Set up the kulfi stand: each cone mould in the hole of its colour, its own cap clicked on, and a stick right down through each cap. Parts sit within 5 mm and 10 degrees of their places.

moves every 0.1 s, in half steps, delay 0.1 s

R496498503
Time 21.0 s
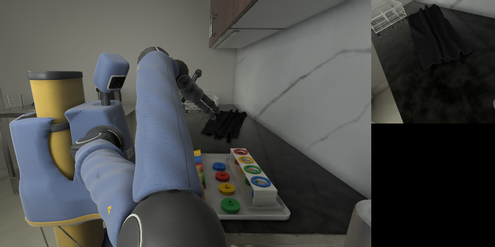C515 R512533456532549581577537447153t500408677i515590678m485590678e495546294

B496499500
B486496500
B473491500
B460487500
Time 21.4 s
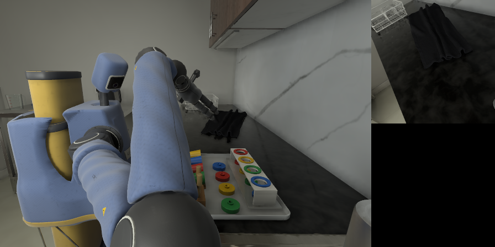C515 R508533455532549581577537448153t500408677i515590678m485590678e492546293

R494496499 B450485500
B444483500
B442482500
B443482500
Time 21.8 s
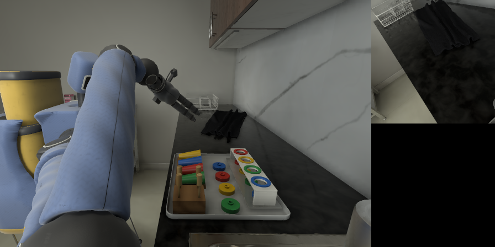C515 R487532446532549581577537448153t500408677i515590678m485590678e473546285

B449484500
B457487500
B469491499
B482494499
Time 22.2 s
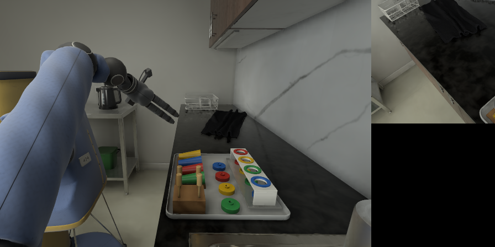C515 R467533437532549581577537448153t500408677i515590678m485590678e453546277

hold
hold
hold
hold
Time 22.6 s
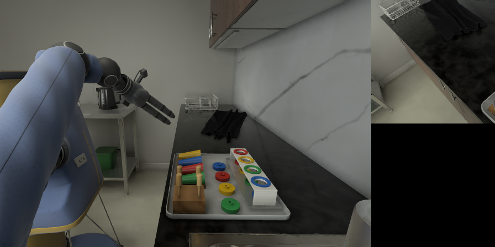C515 R465533436532549581577537447153t500408677i515590678m485590678e448546275

hold
hold
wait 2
R496492503
R496482503e490492493
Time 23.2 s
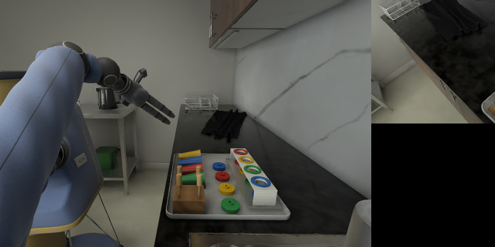C515 R465533436532549581577537447153t500408677i515590678m485590678e448546274

R497470501e490480490
R497460501e490468490
R498452504e489462492
R498444504e493460496
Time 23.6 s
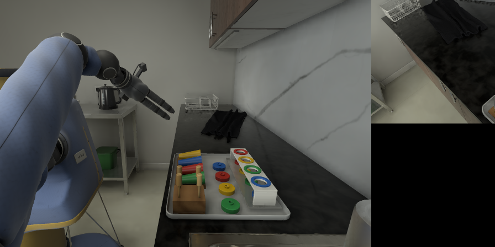C515 R465527436532549581577537447153t500408677i515590678m485590678e448541274

R496448503e496466495
R497454501e492468494
R499462502e490470490
R498456504e491466491
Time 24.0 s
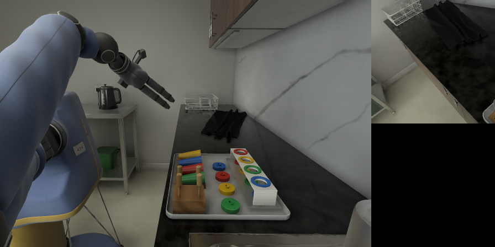C515 R465518436532549581577537447153t500408677i515590678m485590678e448531275

R496452503e490464493
R496458503e489470492
R497466501e490476490
R499462502e491472491
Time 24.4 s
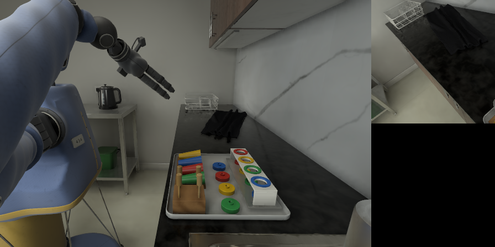C515 R465508436532549581577537447153t500408677i515590678m485590678e448522275

R498454504e491464491
R495448504e490460493
R496454503e489466492
R497460501e490472490
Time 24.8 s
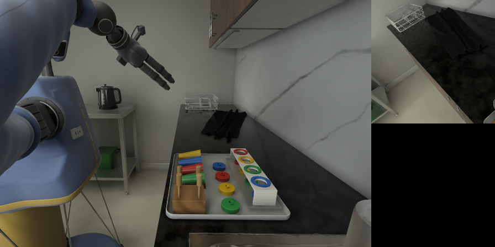C515 R465499436532549581577537447153t500408677i515590678m485590678e448513275

R499460502e490470490
R498456504e490466490
R496456503e490466493
R496456503e490468490
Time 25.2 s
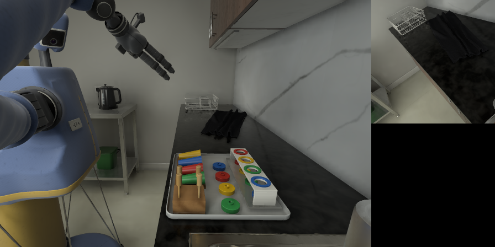C515 R465492436532549581577537447153t500408677i515590678m485590678e448505275

R496464503e486470488
R496474503e486480488
R496486503e488494489
hold
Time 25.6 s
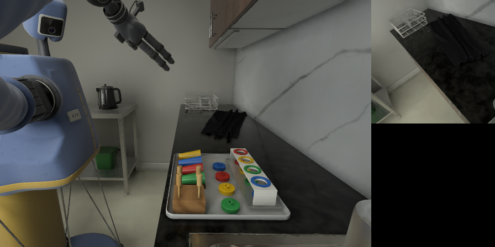C515 R465483436532549581577537447153t500408677i515590678m485590678e448497275

hold
R500500500t500501500i500499500m500499500
R514516482494504506500t500509500i500491500m500491500
R530538464486508513500t500512500i500488500m500488500
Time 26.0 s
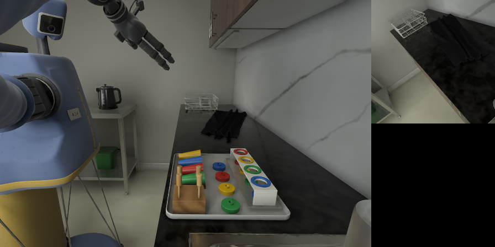C515 R465483436532549581577537447153t500408677i515590678m485590678e448497274

R542556454481510519500t500511499i500489499m500489499
R552566453477512522500t500509499i500490499m500490499
R555572457475512525500t500507500i500489500m500489500e502502501
R554570458473514524500t500506500i500488500m500488500e494480499
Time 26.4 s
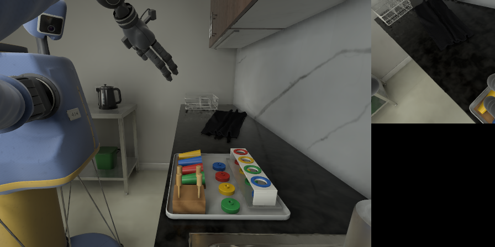C515 R474495426530562572568539438131t500422676i515576678m485576678e446499273

R551568459473516524500t500506500i500488500m500488500e484458501
R548566460473514524500t500507500i500488500m500488500e481448501
R549566463473514526500t500508500i500488500m500488500e491442509
R551564464473514524500t500508500i500488500m500488500e498440517
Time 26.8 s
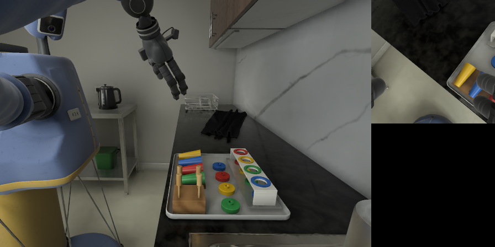C515 R484509418523577560556539427112t500429677i515563678m485563678e445492274

R550564465472516523500t500509500i500488500m500488500e502434522
R548566464472516523500t500509500i500488500m500488500e507432529
R548566464473514524500t500509500i500488500m500488500e509430534
R548566464473514524500t500509500i500488500m500488500e514426541
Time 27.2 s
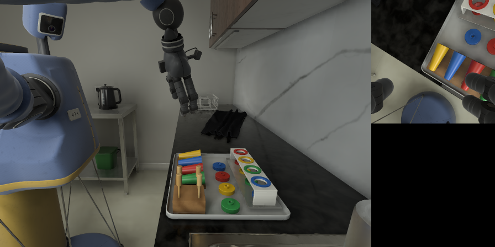C515 R496526408511591540539533414084t500440677i515547678m485547678e446478279

R548568464473514522500t500510500i500489500m500489500e518422551
R547572466473514522500t500512500i500495500m500495500e524418562
R547576464473514524500t500512500i500495500m500495500e529418574
R547578464474514523500t500512500e536424585
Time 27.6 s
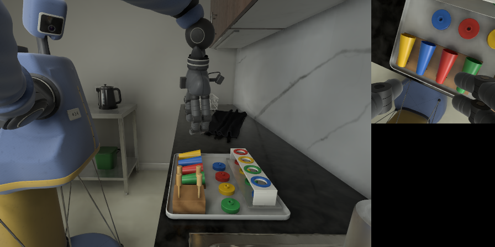C515 R506540401498597525527525407063t500450677i515535678m485535678e450462289

R545584463474512523500t500502500e552456582
R538586463475512521500t500510498i500490498m500490498e567492574
R521582473477510517500t500502500i500499500m500499500e563514556
R506568485483508511500t500512497i500493498m500493498e550520542
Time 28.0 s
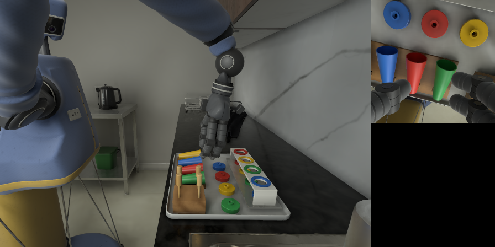C515 R516560391479597507512510401047t500462677i515531678m485531678e461452306

R497540494490504506500t500501501i500505501m500505501e529514522
Ri500504501m500504501
hold
hold
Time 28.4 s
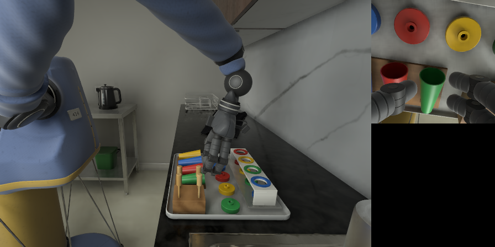C515 R517570388472596500508503400040t500468676i515530678m485530678e467454312

hold
hold
R498496504
hold
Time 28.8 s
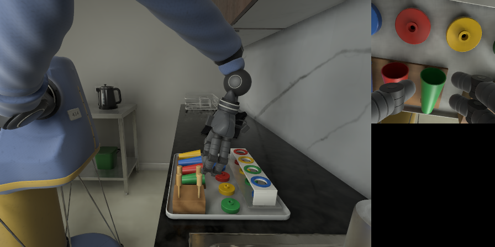C515 R517570388473596500509503400043t500467677i515532678m485532678e467454312

hold
R496496503
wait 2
R487514500
R476530499499500497500
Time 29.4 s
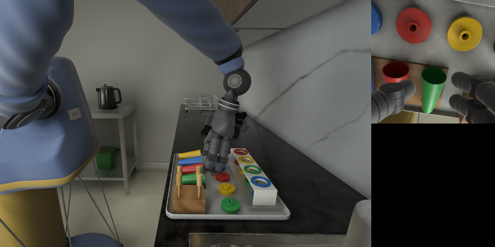C515 R517570388473596500509503400043t500467677i515532678m485532678e467454312

R473536499
R479530500
R483524502
R487518502
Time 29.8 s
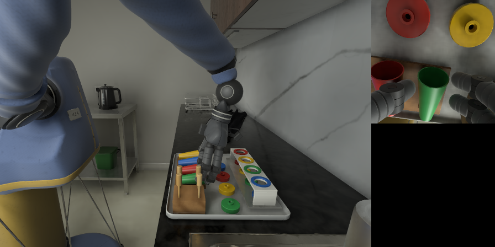C515 R512577388474597500509502400043t500467677i515532678m485532678e467458309

R492508502
R495500502
hold
hold
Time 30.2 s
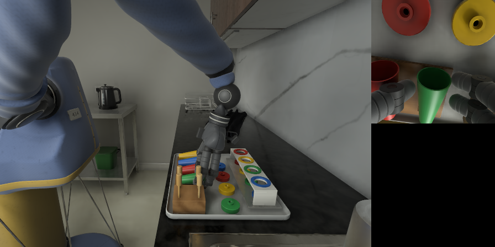C515 R511579388474597500509502400043t500467677i515532678m485532678e468460308

Rt500505500i500495500m500495500
R499498502
Rt500506500i500495500m500495500
Rt500500499i500500499m500495500
Rm500495500
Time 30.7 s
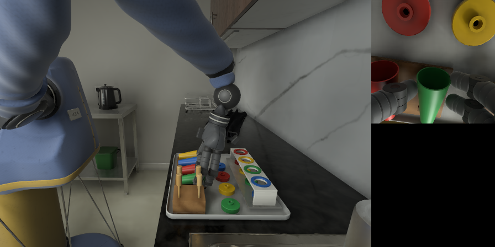C515 R511579388474597500509502400036t500470677i515529679m485527678e468460308

Rt500499500m500495500
Rm500495500
Rm500499499
Rt500504499i500498500m500498499
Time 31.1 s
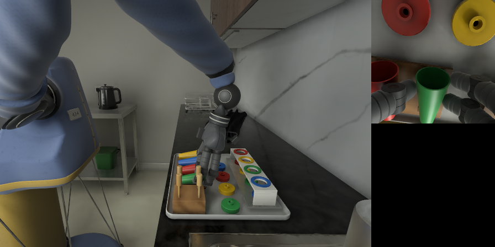C515 R511579388474597500509502400035t500468677i515529678m485522679e468460308

Rt500508497i500496499m500496498
Rt500509497i500495499m500495498
Ri500494499m500494498
hold
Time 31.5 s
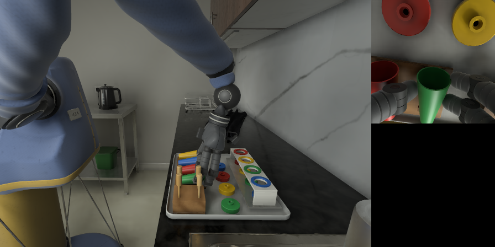C515 R511579388474597500509502400032t500471676i515529678m485522678e468460308

Ri500494499m500494499
hold
R499492502
R511470501
R523446503501500498500
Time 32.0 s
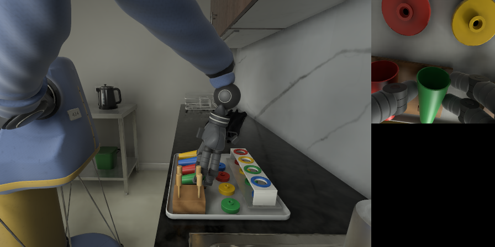C515 R511579388474597500509502400032t500471676i515528678m485522678e468460308

R530442503500498487500e480472499
R533452502501498473500e468478483
R530464500502498467500e461488466
R525470500504496463500t500508498i500493498m500494498
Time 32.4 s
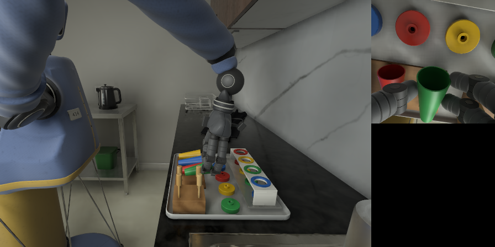C515 R516570388480598500510502400031t500471676i515528678m485521678e463455307

R525474500502496462500
R524476501502496462500
R521478502504498463500
R521478502504498463500
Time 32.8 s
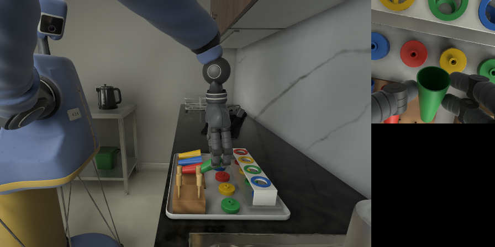C515 R524564388509600502513501401031t500471676i515528678m485521678e456454299

R521480500504496463500e466514462
R522480501502496462500
R520480501502498462500
R521482502504498463500e480546457
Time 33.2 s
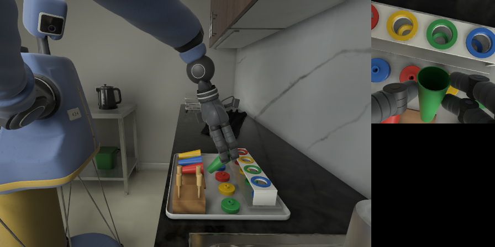C515 R530560388535593504515499401031t500471676i515528678m485521678e449456292

R522482501504496463500e483564450
R523484499504496463500e483560455
R522482501502496462500
R523484503502496462500
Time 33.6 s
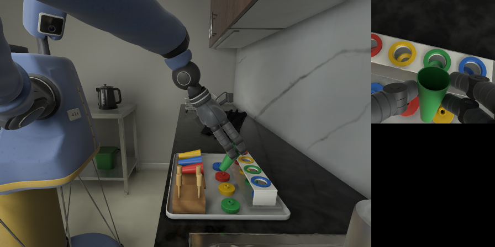C515 R536556387558581507517497401031t500471676i515528678m485521678e445465284

R526484502502496462500
R527484501504496463500
R529486502505496462500
R531488501504496463500
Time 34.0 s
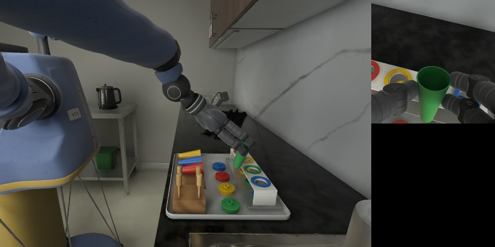C515 R542552388577563510518494402031t500471676i515528678m485521678e443473279

R527498501502498467500e481570463
R520506501502498474500e479564466
R510506503502498483500
hold
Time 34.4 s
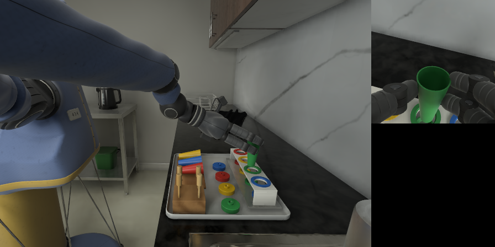C515 R549551388589544512518491402031t500471676i515528678m485521678e441485273

hold
hold
hold
hold
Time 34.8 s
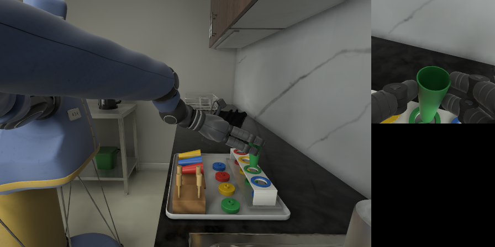C515 R549552387590541513518491402031t500471676i515528678m485521678e440487272

R499508502501500503500
R498522504502500505500
R498536504
R498544504501500503500
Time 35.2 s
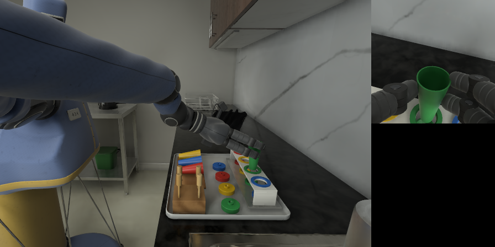C515 R549555388589543514518493402031t500471676i515528678m485521678e440488272

R496542503
R496534503e503546490
R496524503e495540488
R497520501500500500500e496530491
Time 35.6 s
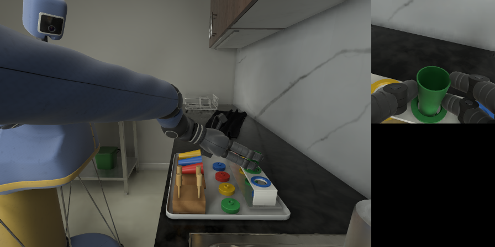C515 R549563388589543513518493402031t500471676i515528678m485521678e442494271

Re495518493
hold
hold
hold
hold
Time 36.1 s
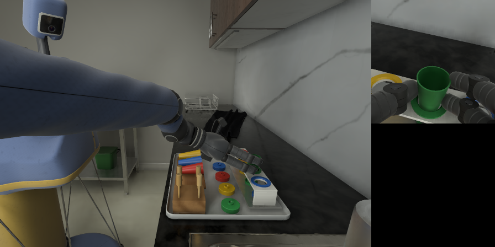C515 R549566388589543513518493402031t500471676i515528678m485521678e442497271

hold
R496496503
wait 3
R498498504t500503499i500496499m500497499
Rt500499500i500499500m500499500
Rt500498500i500502500m500502500
R497498501t500498500i500503500m500503500
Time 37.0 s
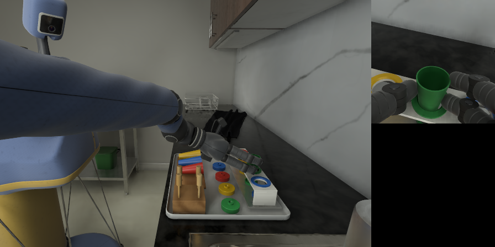C515 R549566388589543513518493402033t500470676i515528678m485521678e442497271

Rt500497500i500504500m500504500
Rt500495500i500505500m500509500
Rt500497500i500503500m500510500
R496494503t500500501i500499500m500506500
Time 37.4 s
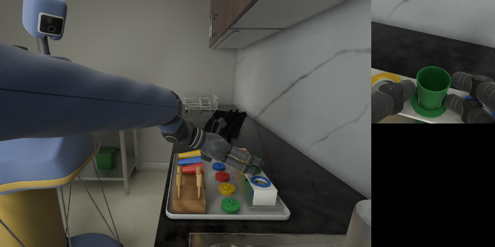C515 R549567388589543513518493402042t500466676i515533678m485528678e442498270

R486486501500500504500i500499500
R472474501500500509500
R463470505500502518500
R464472508500504530500
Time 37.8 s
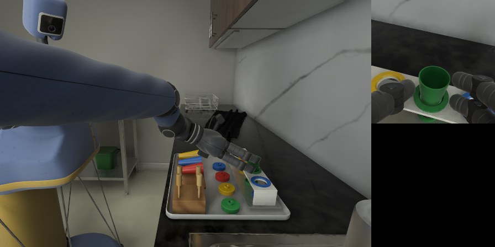C515 R547564387588546514519494402044t500466677i515532678m485532678e441495270

R468478510501504537500
R468480513501504537500e514436530
R468484513500504538500e514438533
R469486515500504538500e516444533
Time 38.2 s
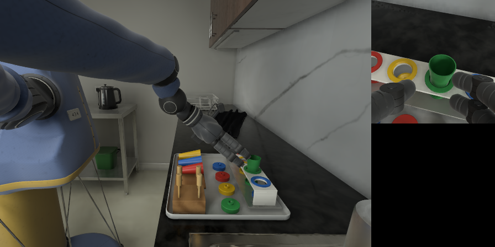C515 R538560390574566513518500402043t500467677i515532678m485532678e444482276

R471488516500504538500
R473490517500504538500
R473492517500504538500
R474494520500502538500
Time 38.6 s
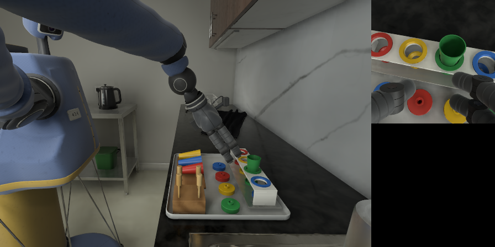C515 R532559392553584512515505401043t500467677i515532678m485532678e448471283

R475494518501502537500
R475496518501502537500e523478530
R473500517501504537500e524480531
R474502520501504537500
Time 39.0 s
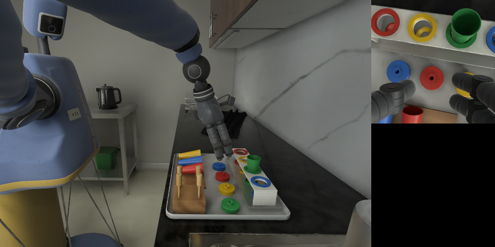C515 R526559396530595512511509401043t500467677i515532678m485532678e452466289

R475506518501502537500
R475510516501502537500
R475516514501502537500
R477520513501502537500e532494537
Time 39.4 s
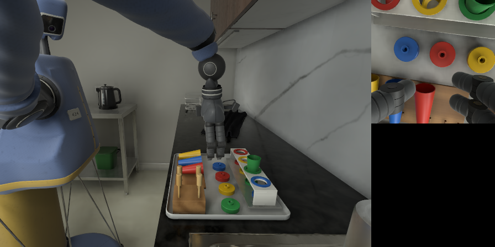C515 R520562399504599512506512401043t500467677i515532678m485532678e459463296

R480524512500502534500e526480541
R484522509501502528500e523488533
R488514505501502516500
R495506502
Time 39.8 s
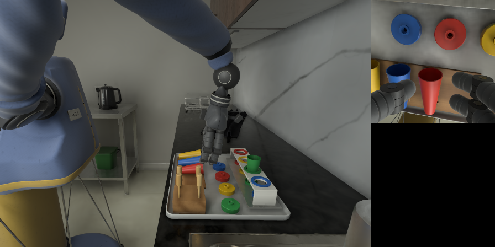C515 R516567401482597513501514401043t500467677i515532678m485532678e465461304

hold
R498496504500500500500
R498496504
R499498502500498500500
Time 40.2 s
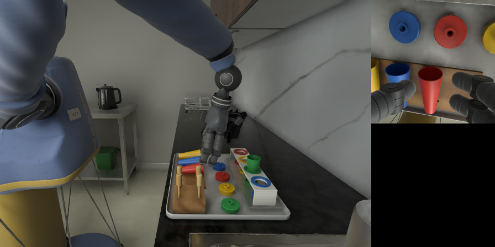C515 R516567401481597514501514401043t500467677i515532678m485532678e466461305

R492510502503492499500
R485524508507484499500
R479536509508482498500
R479540509506484497500
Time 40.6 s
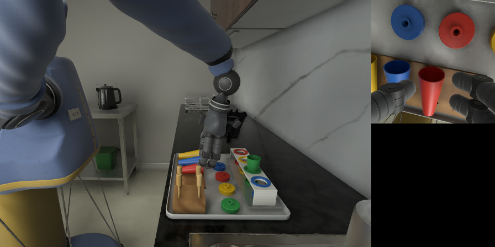C515 R514571402480597515509517402043t500467677i515532678m485532678e466463304

R480538508505490498500
R483528507
R488514505
R494504503
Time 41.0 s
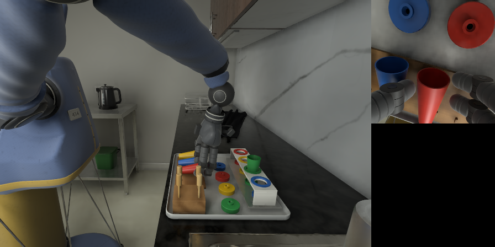C515 R511579403480597517515520403043t500467677i515532678m485532678e467468302

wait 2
Rt500503500i500498500m500497500
Rt500506500i500496500m500495500
Ri500496500m500495500
Rt500506500i500496500m500495500
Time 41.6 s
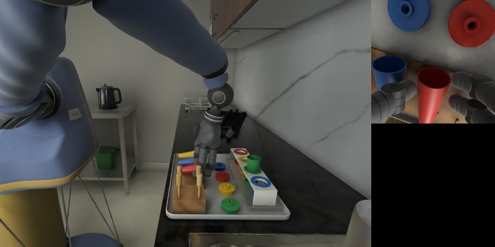C515 R511579403480597517515520403039t500469677i515531678m485530678e467469301

Rt500500499i500501500m500495500
Rm500495500
Rm500495500
Rm500495500
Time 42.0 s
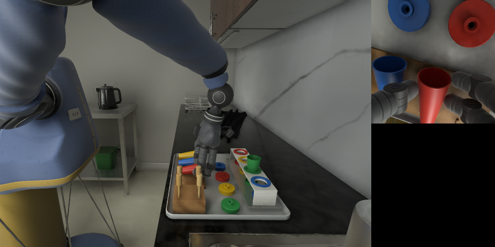C515 R511579403480597517515520403035t500470677i515531678m485524678e467469301

Rt500503499i500498499m500499499
Rt500506499i500496499m500498499
hold
Rt500506499m500497499
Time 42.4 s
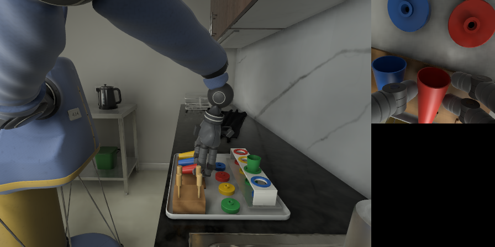C515 R511579403480597517515520403034t500471676i515531678m485523678e467469301

Ri500496499m500496498
Rt500506498i500495499m500495498
hold
R499496502i500495499
